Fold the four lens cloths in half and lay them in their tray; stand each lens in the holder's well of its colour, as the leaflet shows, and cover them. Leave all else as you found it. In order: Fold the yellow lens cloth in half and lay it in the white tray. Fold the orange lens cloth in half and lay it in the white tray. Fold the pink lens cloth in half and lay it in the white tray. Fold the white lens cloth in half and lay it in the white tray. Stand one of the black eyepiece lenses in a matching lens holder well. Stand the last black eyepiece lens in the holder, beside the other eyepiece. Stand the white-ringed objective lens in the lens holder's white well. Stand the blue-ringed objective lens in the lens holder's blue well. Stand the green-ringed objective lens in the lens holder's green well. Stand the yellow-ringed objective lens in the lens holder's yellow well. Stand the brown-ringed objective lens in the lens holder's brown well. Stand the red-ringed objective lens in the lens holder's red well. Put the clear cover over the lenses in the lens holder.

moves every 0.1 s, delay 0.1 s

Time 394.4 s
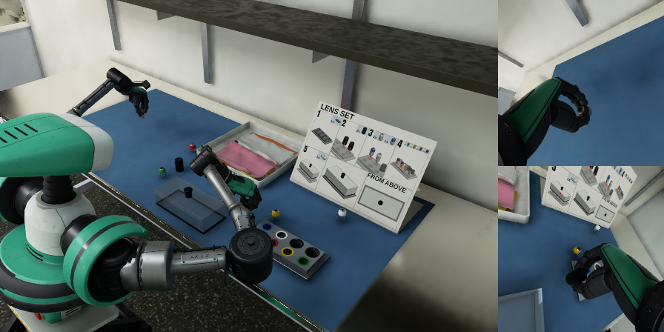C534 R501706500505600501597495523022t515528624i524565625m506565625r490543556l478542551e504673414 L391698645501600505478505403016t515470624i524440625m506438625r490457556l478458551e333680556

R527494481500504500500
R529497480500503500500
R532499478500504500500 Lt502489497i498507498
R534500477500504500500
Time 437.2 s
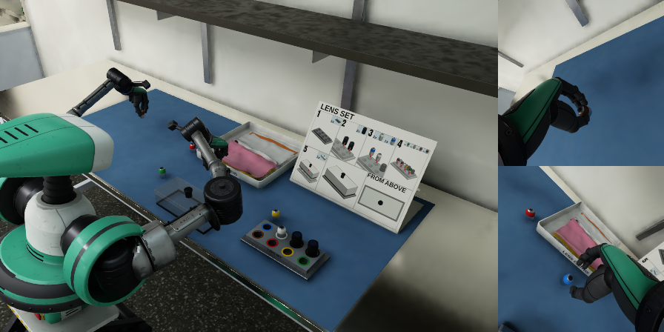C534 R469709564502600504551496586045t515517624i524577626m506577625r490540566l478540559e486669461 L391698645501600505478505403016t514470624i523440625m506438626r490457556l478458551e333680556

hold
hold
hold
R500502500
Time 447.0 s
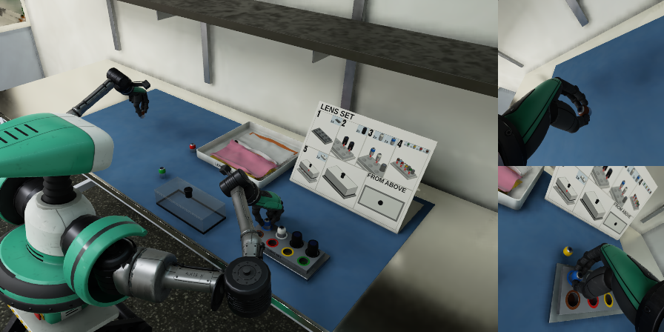C534 R515716495504600502587495549018t515529624i524562626m506562625r490543556l478542550e502674396 L391698645501600505478505403016t514470624i524441625m506438625r490457556l478458551e333680556

R500499499t500499500i500501500m500501500
Rt500498500i500502500m500502500
Rt500498500i500502499m500502500
Rt500497500i500503500m500503500
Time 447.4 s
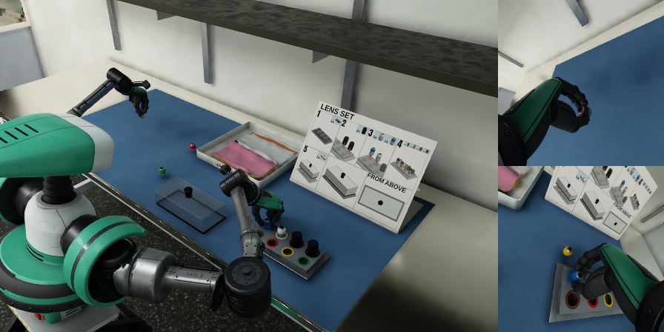C534 R515716495504600502587496549022t516527624i524564626m506564625r490543556l478542550e502674396 L391698645501600505478505403016t514470624i524441625m506438625r490457556l478458551e333680557

Rt500494500i500507500m500507500r500499504l500498503
Rt500496500l500499503
Rr500498507l501498506
Rm500502500r500499504l501499503
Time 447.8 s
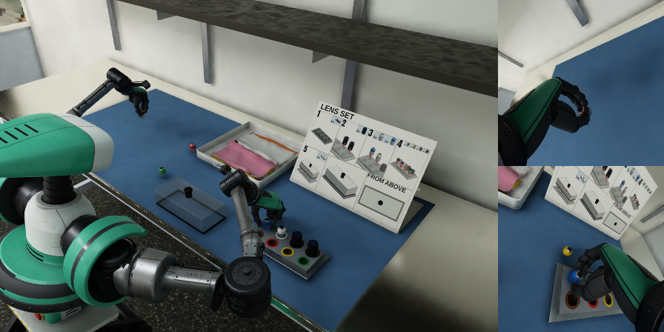C534 R515716495504600502587496549033t515523624i524571626m506571625r490541560l478540554e502674396 L391698645501600505478505403016t514470624i524441625m506438625r490457556l478458551e333680557

hold
Rr500500502l500500502
Lt502489497
Rr500500502
Rr500500502l500500502
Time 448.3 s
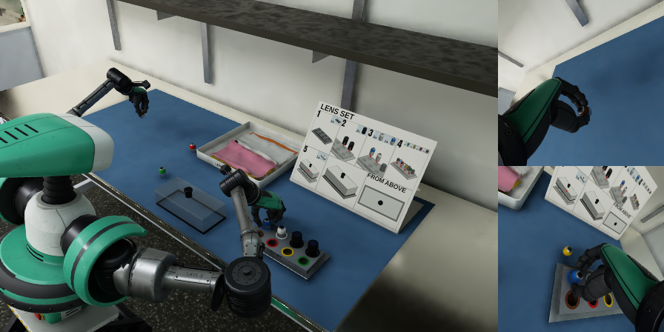C534 R515716495504600502587496549034t515522624i524571626m506571626r490541564l478540558e502674396 L391698645501600505478505403016t515470624i524441625m506438625r490457556l478458551e333680556

hold
R499497500
R499493500
R500490500
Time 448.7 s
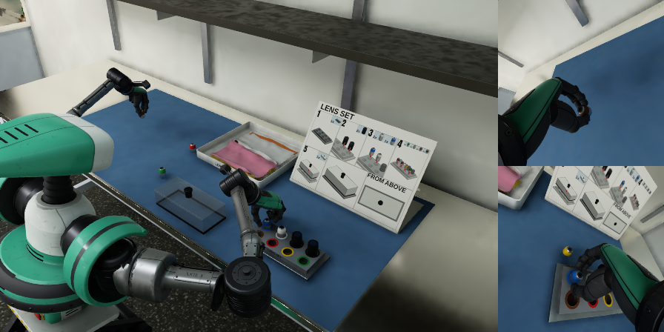C534 R515715495504600502587496549034t515522624i524571626m506572626r490541566l478539559e502673396 L391698645501600505478505403016t515470624i524441625m506438625r490457556l478458551e333680556

R500489500e500494499
R500488500
R500487499
R500487499
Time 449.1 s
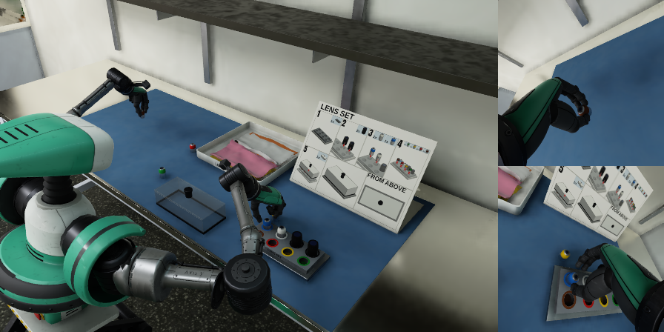C534 R515709495504600502587495549034t515522624i524571626m506572626r490541566l478539559e502671397 L391698645501600505478505403016t515470624i524441625m506438625r490457556l478458551e333680557

R499486501i500501500
R495485507500498500500
R490484513500495500500t500499500m500501500
R483487520500493500500
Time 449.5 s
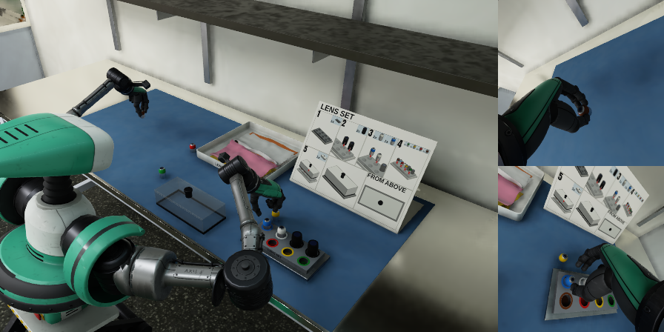C534 R513704497504600502586496551034t515522624i524572626m506572626r490541566l478539559e503670399 L391698645501600505478505403016t515470624i524441625m506438625r490457556l478458551e333680557

R479491524500492500500t500498500i500501500m500501500
R476495527500492500500
R473498528500491500500i500502500m500501500
R469500531500490500500t500499500
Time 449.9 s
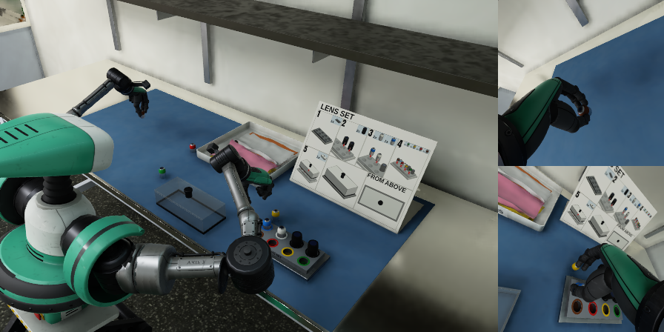C534 R504702508503600502580496561037t515521624i524573626m506573626r490541566l478539559e504668409 L391698645501600505478505403016t515470624i524441625m506438625r490457556l478458551e333680557

R466500533500489500500t500498500m500502500e499494532
R463500536501489500500
R461499537501488500500i499501500m500502500
R459500538500488500500
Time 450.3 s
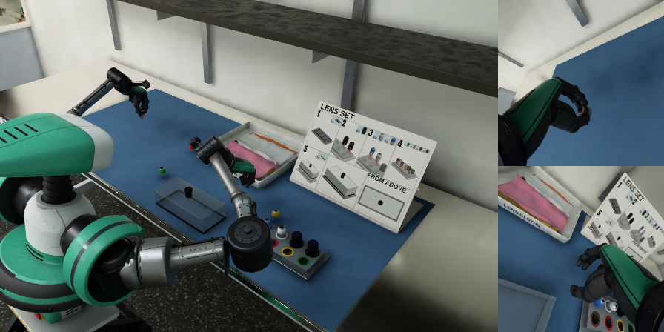C534 R488702524503600503567496574041t515519624i524574626m506575626r490541566l478539559e503666423 L391698645501600505478505403016t515470624i524441625m506438625r490457556l478458551e333680556

R459499539500488500500t500498501i500502500m500501500
R459500538501488500500t500499501
R459500536501488500500t500499500m500501500
R458500534501487500500
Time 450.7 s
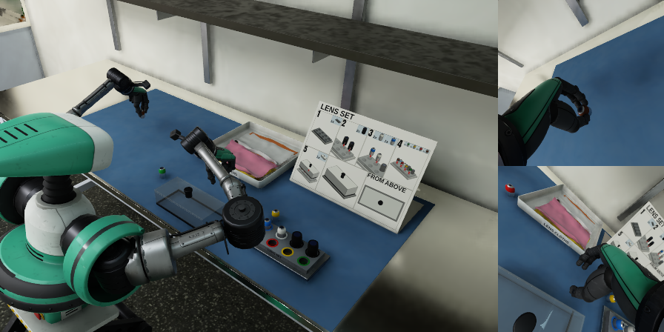C534 R473702537503600503556496583043t515518625i524576626m506576626r490541566l478539559e498665440 L391699645501600505478505403016t515470624i524441625m506438625r490457556l478458551e333680556

R457499532501487500500i500501500
R455500529501487500500t500499500
R453501527500487500500m500501500
R452502525500486500500
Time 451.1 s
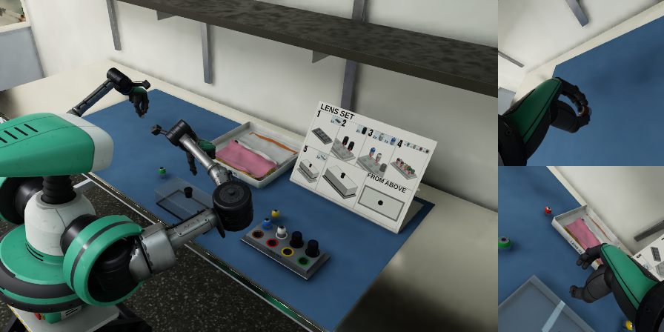C534 R453702551502600503538496593045t515517625i524577626m506577626r490541566l478539559e490665454 L391698645501600505478505403016t515470624i524441625m506438625r490457556l478458551e333680556

R453501524501487500500
R456502521501488501500
R459502519501490501500
R465502517501492500500
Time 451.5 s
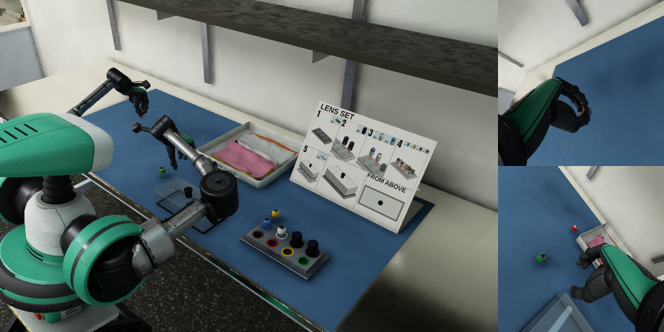C534 R437703559501600504524496597045t515517625i524577626m506577626r490541566l478539559e481665464 L391698645501600505478505403016t515470624i524441625m506438625r490457556l478458551e333680556

R471502515501495500500
R478503513
R482504511500499500500
R486505510
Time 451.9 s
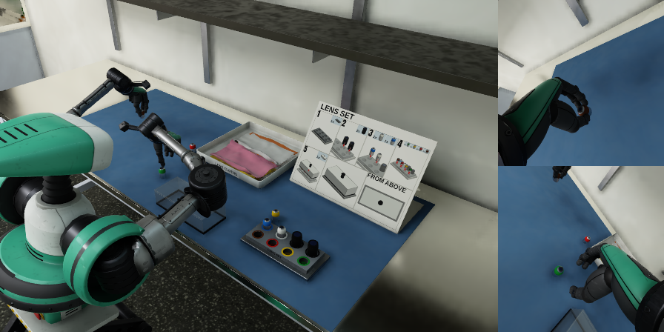C534 R426705565501600504519496598045t515517625i524577626m506577626r490541566l478539559e474665471 L391698645501600505478505403016t515470624i524441625m506438625r490457556l478458551e333680556

R489507509
R492508507
R493507505
R494506504
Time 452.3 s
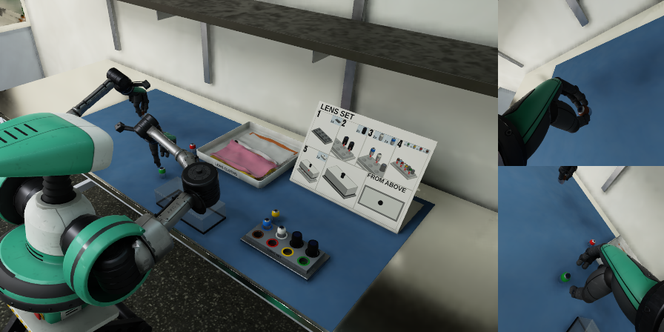C534 R423708568501600504519496598045t515517625i524577626m506577626r490541566l478539559e470667474 L391698645501600505478505403016t515470624i524441625m506438625r490457556l478458551e333680556

R495506503
hold
hold
hold
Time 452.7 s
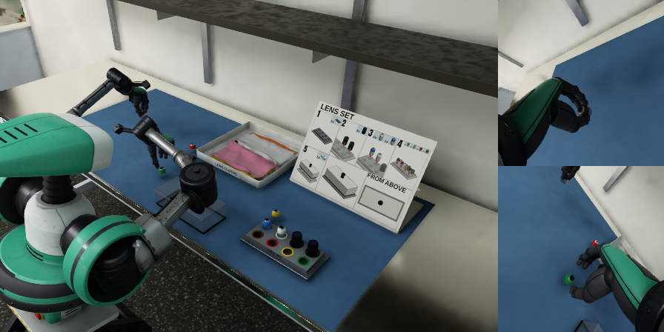C534 R422709568501600504519496598045t515517625i524577626m506577626r490541566l478539559e469667474 L391698645501600505478505403016t515470624i524441625m506438625r490457556l478458551e333680556

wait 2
R500502500
R500504500t500501500i500499500m500499500
R500506500
R500507500
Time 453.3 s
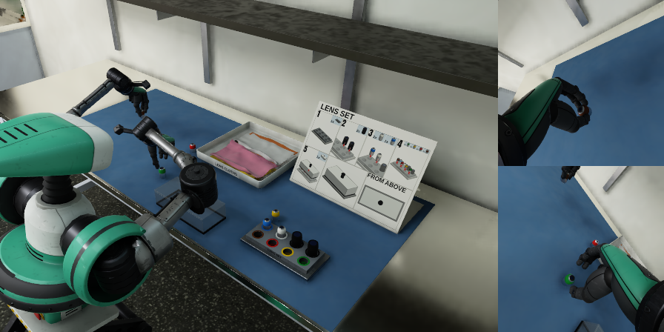C534 R422710569501600504519496598044t515517625i524577626m506577626r490541566l478539559e469668474 L391698645501600505478505403016t515470624i524441625m506438625r490457556l478458551e333680556

R500509499t500501500i500499500m500498500
R500510499t500502500i500498500m500497500
R500510500t500505499i500497499m500497499l501500500
R500510500t500502500i500498500m500498500
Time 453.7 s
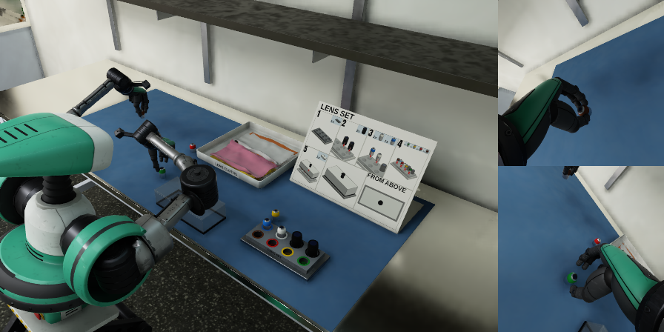C534 R422714569501600504519496598041t515519625i524575626m506574626r490541566l478539559e469670474 L391698645501600505478505403016t515470624i524441625m506438625r490457556l478458551e333680556

R500510500t500503500i500497500m500498500
R500509499t500499500i500501500m500501500
R500507500t499500500i500499500m500500499
R500505500t500499500i500501500m500501500
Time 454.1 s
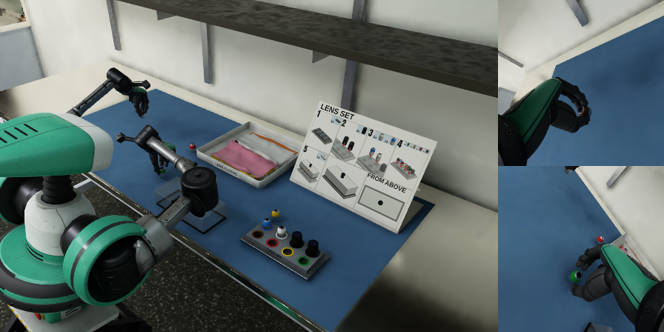C534 R422718569501600504519496598037t515521624i524573625m506573625r490541566l479540559e470671474 L391698645501600505478505403016t515470624i524441625m506438625r490457556l478458551e333680556

Rm500499500
hold
hold
Rt500501500i500499500
Rt500506499i500497499m500498499r500500499l500500499
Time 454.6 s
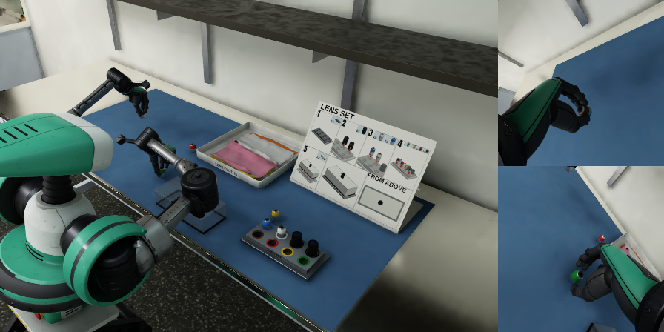C534 R422719569501600504519496598037t515521624i524573625m506573625r490541566l479540559e470672475 L391698645501600505478505403016t515470624i524441625m506438625r490457556l478458551e333680556

Rt500502500i500498500m500498500r500500501l500499500
Rt500502500m500499500r499500500
Rt500505499i499497500m500497500r500500499l500500499
Rt500501500i500499500m500500501r499500500l500500501
Rt500505500i500497500m500498500r500500499l500500499
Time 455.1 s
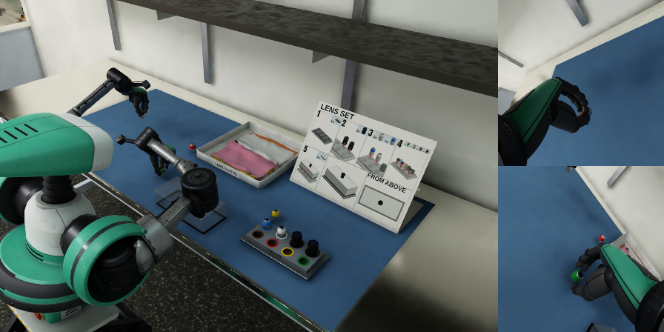C534 R422719569501600504519496598028t515527624i523570625m506570625r490540565l479539559e470672474 L391698645501600505478505403016t515470624i524441625m506438625r490457556l478458551e333680556

Rt500501501i500496500m500497500r500500501l500500501
Rt500503501i500495500m500495500
Rt500503500i500495500m500496500
Rt500504500i500495500m500495500
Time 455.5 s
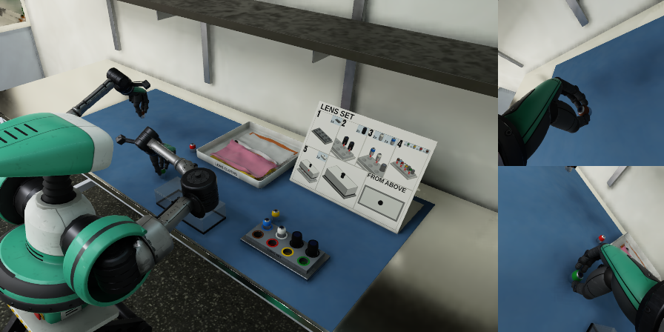C534 R422719569501600504519496598022t515528625i524565625m506566625r490540566l478539560e470672474 L391698645501600505478505403016t515470624i524441625m506438625r490457556l478458551e333680556

Rt500505500i500495500m500495500
Rt499500500i500499500m500499500
R500500499t500505498i500498499m500499499r500500499l500500499
Rt501510497i499496498m500497498r500500497l501500498
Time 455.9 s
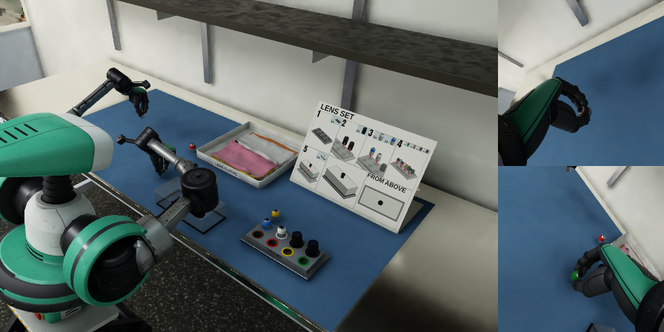C534 R422719569501600504519496598019t515529625i524563626m506564626r490540566l478539560e470671474 L391698645501600505478505403016t515470624i524441625m506438625r490457556l478458551e333680556

Rt501512496i499495498m500495498l501500497
Rt501511497r500500497
Ri499494499r500500497l501500497
Rr500500497
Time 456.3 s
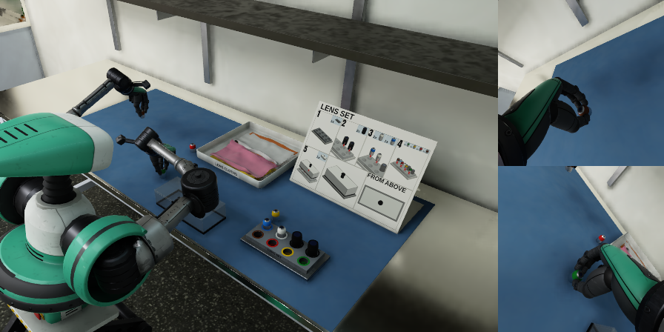C534 R422719569501600504519496598017t515531624i524563625m506564625r490540563l479539557e470672474 L391698645501600505478505403016t515470624i524441625m506438625r490457556l478458551e333680556

Rr500500497l500501498 Lt503488497m500504499
Ri499494498r500500497l500500498
hold
Rr500501498l500501498
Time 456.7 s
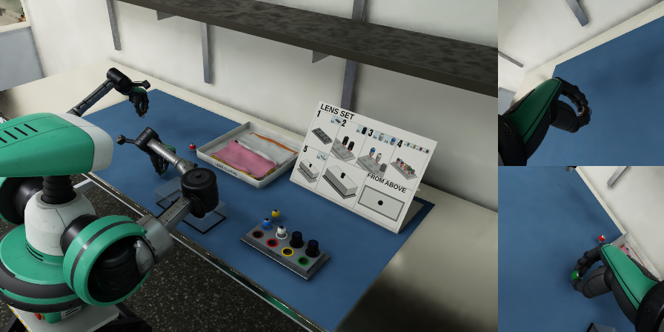C534 R422719569501600504519496598017t515531624i524563625m506564625r490540559l479539553e470672474 L391698645501600505478505403016t516470624i524440625m506437626r490457556l478458551e333680556

hold
R500496500
R500492500m500495498r500501499l500501499 Lt501489497i498507498m500505498
R500489500
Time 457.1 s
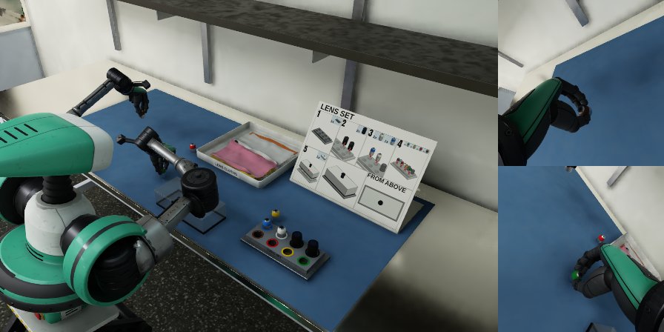C534 R422718569501600504519496598017t515531624i524563625m506564625r490541557l478541552e470671474 L391698645501600505478505403016t516470624i524440625m506438625r490457556l478458551e333680556

R500489499
R500487499r499501499
R500486499
R500486500
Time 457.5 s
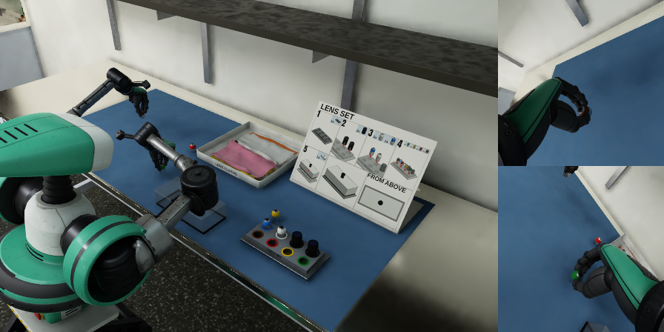C534 R422713569501600504519496598017t515531624i524563625m506564625r490542556l478541551e469669474 L391698645501600505478505403016t516470624i524440625m506438625r490457556l478458551e333680556

R499486499
R499485499
R500485499
R503485498500502500500
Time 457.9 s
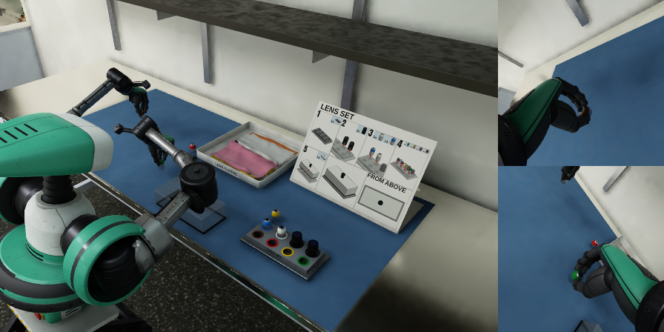C534 R422708569501600504519496598017t515531624i524563625m506564625r490542556l478541551e469666474 L391698645501600505478505403016t516470624i524440625m506438625r490457556l478458551e333680556

R506484496500505500500 Lt500489497
R512482492500510500500
R517482488500513500500
R520485484500515500500
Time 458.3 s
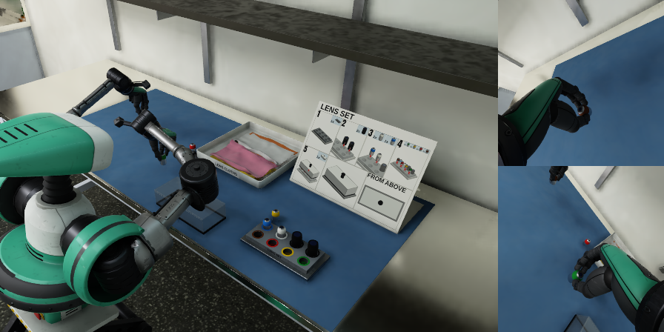C534 R426701566501600504530496595017t515531624i524563625m506564625r490542556l478541551e471662472 L391699645501600505478505403016t515470624i524440625m506438625r490457556l478458551e333680556

R522490483500515500500
R524495482500514500500
R525498481499513500500
R527499479499512500500
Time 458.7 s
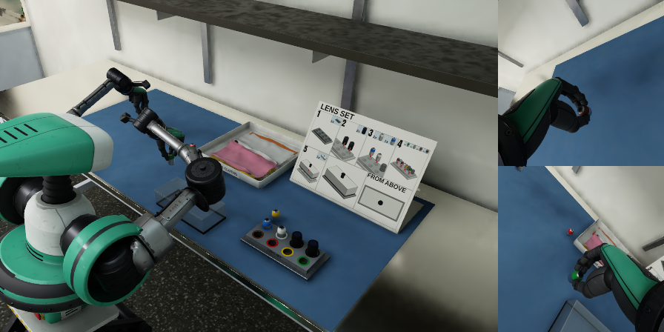C534 R437699558502600504550496586017t515531624i524563625m506564625r490542556l478541551e476660468 L391698645501600505478505403016t515470624i524440625m506438625r490457556l478458551e333680556

R529499478499512500500
R531499476500511500500
R533500474500511500500
R535500473499511500500
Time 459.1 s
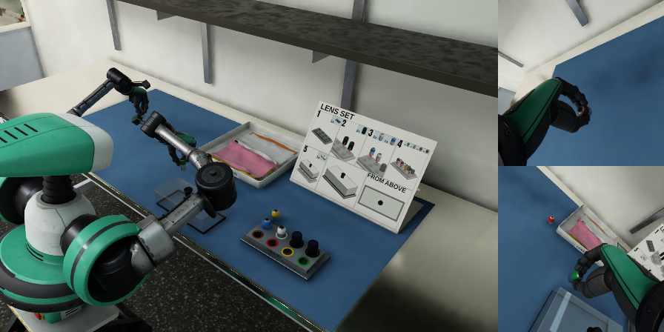C534 R448699549502600504562495578017t515531624i524563625m506564625r490542556l478541551e484659460 L391698645501600505478505403016t515470624i524440625m506438625r490457556l478458551e333680556

R536499472499511500500
R536499471499511499500
R537499470499512499500
R536500469499512500500
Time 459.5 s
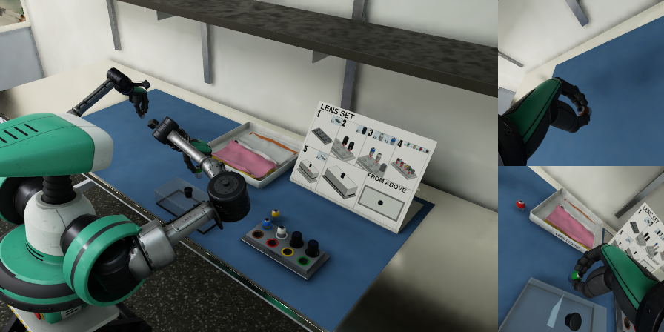C534 R463699538503600503573495568017t515531624i524563625m506564625r490542556l478541551e492659449 L391698645501600505478505403016t515470624i524440625m506438625r490457556l478458551e333680556

R536499469500512500500
R536500468500512500500
R537499467500514500500
R538500464499515500500
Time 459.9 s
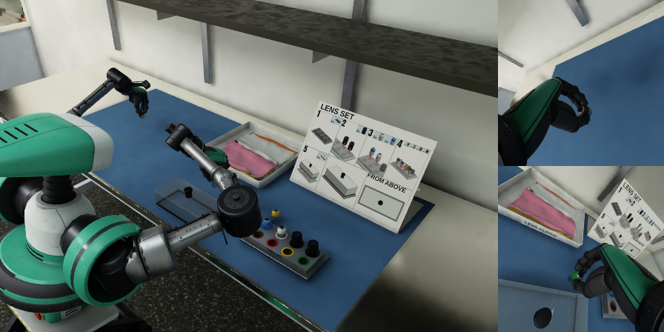C534 R479699523504600503586495551017t515531624i524563625m506564625r490542556l478541551e498660436 L391698645501600505478505403016t515470624i524440625m506438625r490457556l478458551e333680556

R538499462499515500500
R539499460499516500500
R539499459499516500500t502510497r500501499
R540499459499517500500
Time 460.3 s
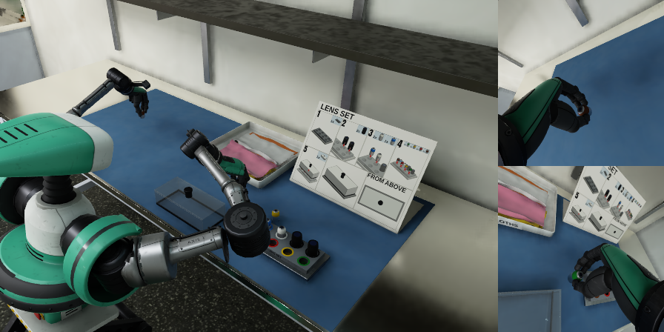C534 R495699507504600502595496531017t516531624i524563625m506564625r490543556l478541551e502662422 L391698645501600505478505403016t515470624i524440625m506438625r490457556l478458551e333680556

R539500459500517500500
R538500459500516500500
R537500459499515500500
R536499461499515500500
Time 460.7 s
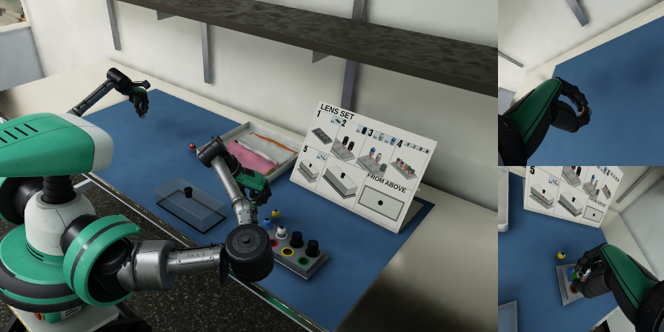C534 R509699493504600501599496512017t516531624i524563625m506563625r490543556l478541551e503665407 L391698645501600505478505403016t515470624i524440625m506438625r490457556l478458551e333680556

R534499463499514499500
R531499465500513499500
R529499467500511500500
R526499470500510500500
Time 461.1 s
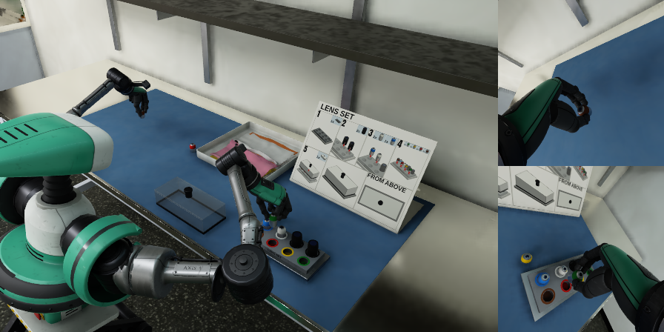C534 R523699477504600500600496493017t516531624i524563625m506563625r490543556l478541551e502667396 L391698645501600505478505403016t515470624i524440625m506438625r490457556l478458551e333680556

R524499473499509500500
R521500476499507500500
R519499480500506500500
R516499483
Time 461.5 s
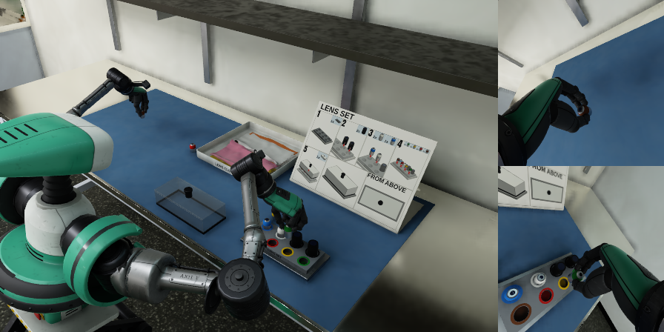C534 R531699468504600499599496484017t516531624i524563625m506563625r490543556l478541551e500669389 L391698645501600505478505403016t515470624i524440625m506438625r490457556l478458551e333680556

R513499486500503499500
R510501489
R508502491
R507505492
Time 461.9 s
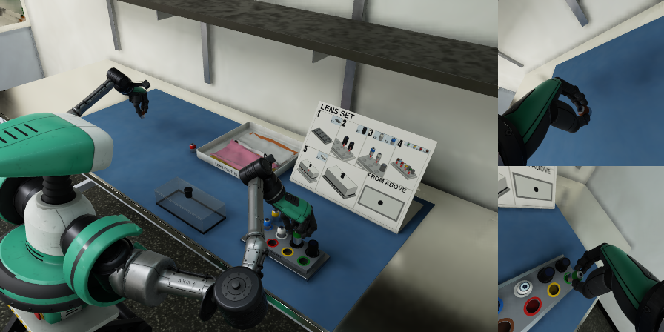C534 R535699464504600499598496481017t516531624i524563625m506563625r490543556l478541551e499670385 L391698645501600505478505403016t515470624i524440625m506438625r490457556l478458551e333680556

R507508493
R506510494
R505511495
R504511496
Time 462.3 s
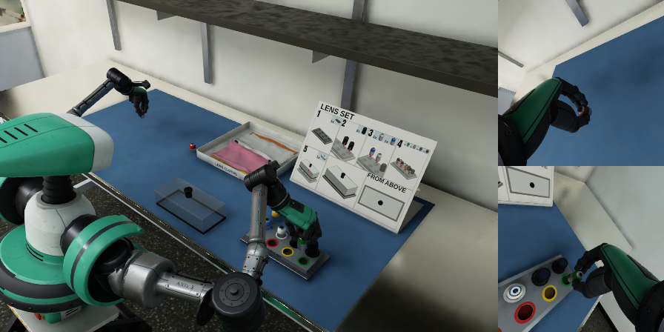C534 R538703461504600499598495481017t516531624i524563625m506563625r490543556l478541551e498671383 L391698645501600505478505403016t515470624i524440625m506438625r490457556l478458551e333680556

R503511496
R502511497
R502510498
R501508498
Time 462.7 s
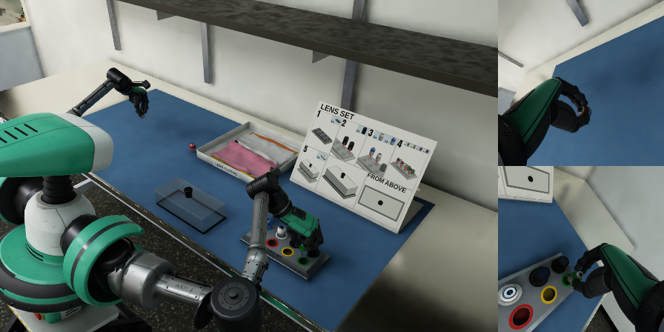C534 R539708460505600499598495481017t516531624i524563625m506563625r490543556l478541551e497672382 L391698645501600505478505403016t515470624i524440625m506438625r490457556l478458551e333680556

R501506498
R500504499
hold
hold
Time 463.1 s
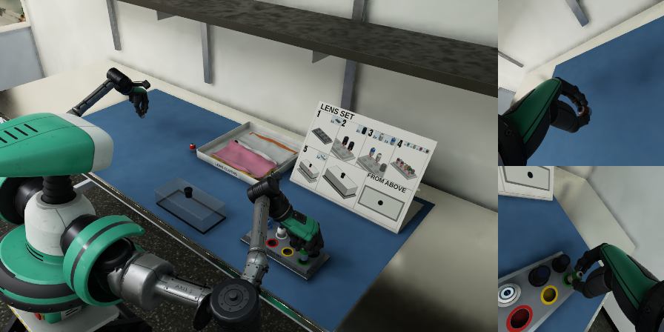C534 R539710460505600499598495481017t516531624i524563625m506563625r490543556l478541551e497673381 L391698645501600505478505403016t515470624i524440625m506438625r490457556l478458551e333680556

hold
R500501500
R500503500
R500505500
R500505500
R500505500
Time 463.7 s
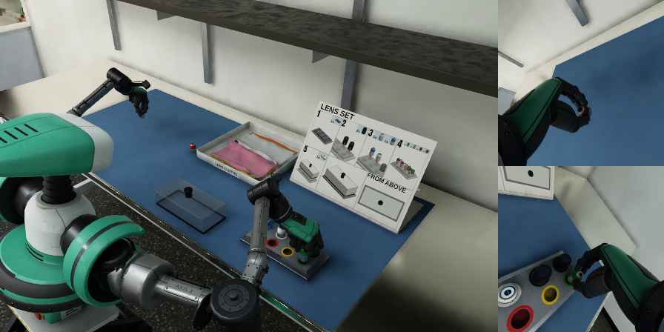C534 R539711460504600499598495481017t516531624i524563625m506563625r490543556l478541551e497673381 L391698645501600505478505403016t515470624i524440625m506438625r490457556l478458551e333680556

R500505500
R500506500
R500506499
R499505499
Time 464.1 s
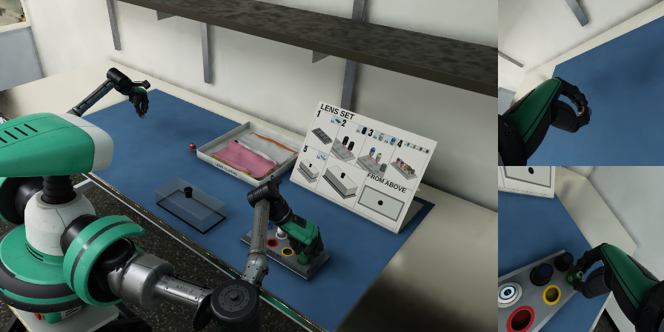C534 R539714460505600499598495481017t516531624i524563625m506563625r490543556l478541551e497674381 L391698645501600505478505403016t515470624i524440625m506438625r490457556l478458551e333680556

R499504500
R499504500
R500504500
hold
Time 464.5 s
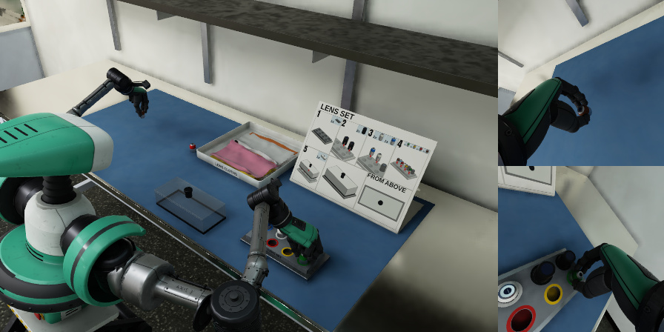C534 R539716460505600499598495481017t516531624i524563625m506563625r490543556l478541551e497674381 L391698645501600505478505403016t515470624i524440625m506438625r490457556l478458551e333680556

hold
Lt500489497
hold
hold
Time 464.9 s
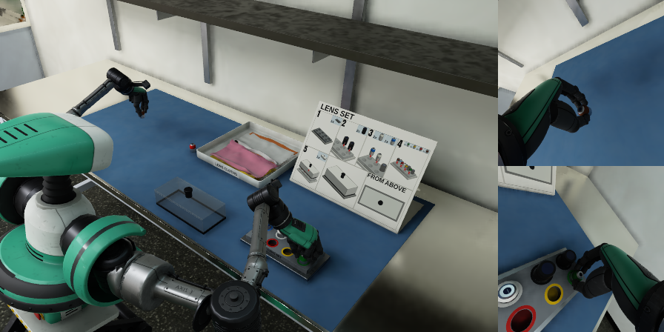C534 R539716460505600499598495481017t516531624i524562625m506563625r490543556l478541551e497674381 L391698645501600505478505403016t515470624i524440625m506437625r490457556l478458551e333680556

Rt500505499i500497499m500497499
R500499500t501500500i500499500m500499500
Rt500499500i500501500m500501500
Rt500499500i500502500m500502500
